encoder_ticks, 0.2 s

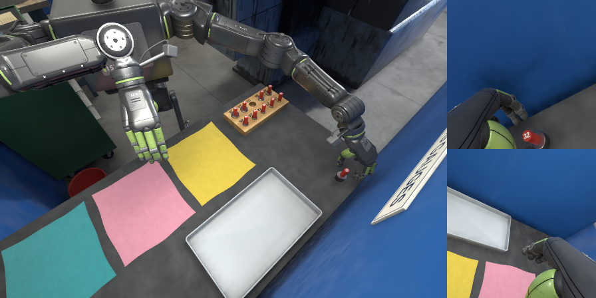R joints 107 12 -87 110 -109 95 -83, 424 45 273, 0 0 -100, 100 0 0, 96, tips 15 -12 123, 21 106 124, 4 106 125, -13 107 122, -28 104 102. L joints 70 56 -70 44 68 -48 20, 606 597 75, 0 0 -100, -88 -47 -1, 39, tips 14 -20 124, 24 -74 125, 6 -74 125, -10 -40 66, -22 -39 60. Torso joints 461. Base. Camera 790 97 705, -53 18 -83, 34 94 -1
3263,2183,1059,3297,807,3134,1098,96,15,-12,123,21,106,124,4,106,125,-13,107,122,-28,104,102,2839,2680,1252,2543,2819,1504,2276,39,14,-20,124,24,-74,125,6,-74,125,-10,-40,66,-22,-39,60,461,0,0,2048

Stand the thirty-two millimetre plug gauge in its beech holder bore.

3263,2183,1059,3297,806,3134,1098,96,15,-12,123,21,106,124,4,106,125,-13,107,122,-28,104,102,2821,2670,1256,2524,2824,1525,2268,39,14,-20,124,24,-74,125,6,-74,125,-10,-40,66,-21,-39,60,461,0,0,2048
